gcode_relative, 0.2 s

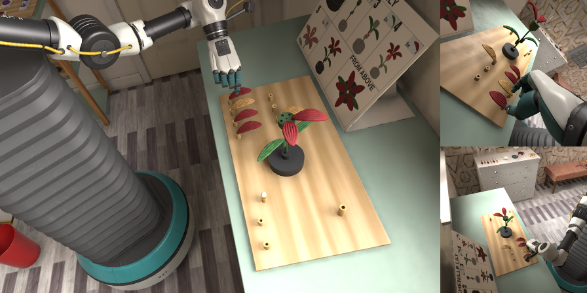R 531 -265 85, -5 -2 -100, -34 -94 4, 18, tips 15 24 124, 15 70 125, 6 43 74, -10 40 66, -21 39 60. Base. Camera 201 -842 712, 23 55 -80, 81 -57 -16

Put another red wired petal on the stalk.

G91 G1 X0.7 Y4.9 Z-5.0 A0.3 B-0.4 C-3.8 S18.2
